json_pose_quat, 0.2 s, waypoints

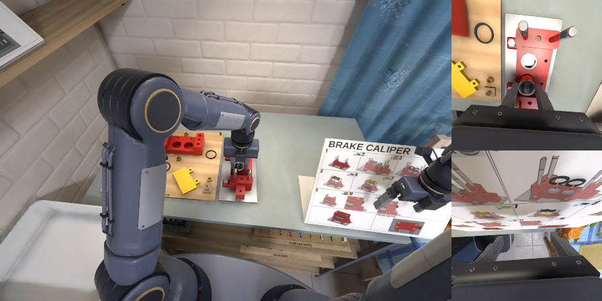R 382 -419 962, 0 0 -100, 12 -99 0, 100. L 469 52 912, 0 1 -100, 14 -99 -1, 36. Base. Head 12 50. Camera 48 14 1502, 62 13 -77, 20 -98 0
{"right": {"position": [0.382, -0.419, 0.962], "rotation": [0.002, 0.998, 0.060, 0.001], "gripper": 0.100}, "left": {"position": [0.469, 0.052, 0.912], "rotation": [0.006, -0.998, -0.069, 0.001], "gripper": 0.036}, "base": [0.000, 0.000, 0.000], "head": [0.203, 0.878]}

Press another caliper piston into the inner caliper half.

{"right": {"position": [0.383, -0.419, 0.962]}, "left": {"position": [0.468, 0.052, 0.905], "rotation": [0.006, -0.997, -0.071, 0.002], "gripper": 0.000}}
